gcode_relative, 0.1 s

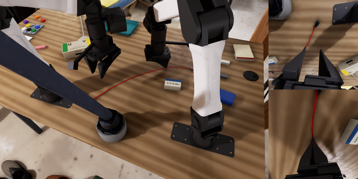R 355 -109 12, -5 1 -100, -90 -44 4, 0. L 148 111 106, -2 2 -100, 31 95 1, 45. Camera -222 -197 570, 57 25 -78, 33 -94 -6

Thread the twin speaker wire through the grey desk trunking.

T1 G91 G1 X1.7 Y-8.5 Z3.2 A-0.5 B0.6 C-2.5 S0.0
T2 G91 G1 X0.0 Y0.0 Z0.0 A0.0 B0.0 C0.0 S44.9
